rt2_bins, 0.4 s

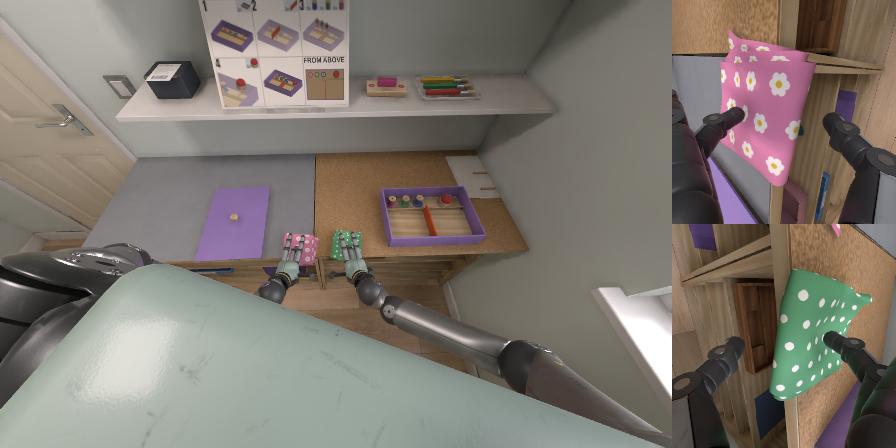R 462 99 -1, 59 47 -65, 62 25 74, 73, tips 0 -47 145, 23 102 129, 0 45 146, -23 102 129. L 398 270 -2, 75 6 -66, -63 -23 -74, 73, tips 0 46 145, 23 -96 135, 0 -45 147, -23 -103 129. Base. Head 19 57. Camera 120 24 799, 51 17 -84, 32 -95 0

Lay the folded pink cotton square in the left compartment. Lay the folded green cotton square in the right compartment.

0 143 135 135 128 128 128 105 128 128 128 128 128 128 128 128 128 128 128 128 144 135 135 128 128 128 106 128 128 128 128 128 128 128 128 128 128 128 128 128 128 128 128 128
